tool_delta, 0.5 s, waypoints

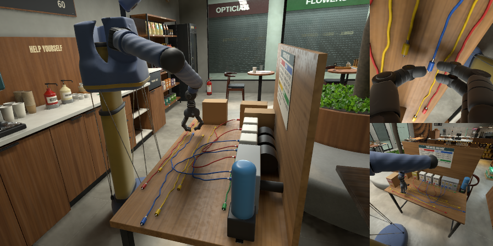R 25 593 1505, 1 100 6, -100 1 -2, 19, tips 0 -22 159, 15 20 160, -15 20 160. Base. Camera 637, -2 34 94, 100 5 0

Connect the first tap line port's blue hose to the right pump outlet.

R503495534501499512501t500500500i500500500m500500500 B500500500
